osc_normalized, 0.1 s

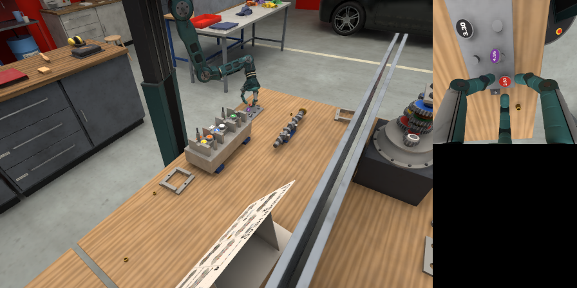R 406 133 40, 0 0 -100, -59 81 0, 41, tips 0 -29 153, 25 14 152, -25 15 152. Base. Camera 619 -1139 799, -26 72 -65, 95 29 -6

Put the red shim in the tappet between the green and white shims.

[-0.004, 0.003, -0.025, 0.000, 0.000, 0.000, 0.57, 0.000, 0.019, 0.000, -0.011, -0.011, 0.000, 0.012, -0.005, 0.000, 0.000, 0.000, 0.000]
